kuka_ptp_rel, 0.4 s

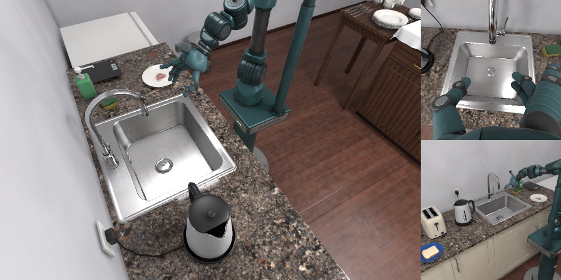R joints -30 -8 117 19 29 98, 483 156 1191, 69 7 -72, 10 -99 0, 81, tips 0 -50 144, 35 100 131, 12 49 146, -12 49 146, -35 102 129. Camera 736 875 1822, -29 -54 -79, -88 47 0

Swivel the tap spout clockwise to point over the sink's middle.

END
